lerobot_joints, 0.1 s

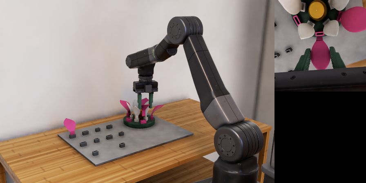R joints -7 47 62 1 72 -164, 660 12 930, -3 1 -100, -17 -99 -1, 43. Torso joints 410. Base. Camera -652 755 1430, 85 -45 -27, -47 -88 1
{"j1.pos": -7.1, "j2.pos": 46.8, "j3.pos": 62.5, "j4.pos": 0.9, "j5.pos": 72.4, "j6.pos": -163.5, "grip.pos": 39, "t1.pos": 409.7, "forward.pos": 0.0, "left.pos": 0.0, "turn_left.pos": 0.0}

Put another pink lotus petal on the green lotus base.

{"j1.pos": -7.2, "j2.pos": 47.8, "j3.pos": 63.4, "j4.pos": 0.6, "j5.pos": 70.0, "j6.pos": -162.9, "grip.pos": 37, "t1.pos": 409.7, "forward.pos": -0.1, "left.pos": 0.1, "turn_left.pos": 0.0}
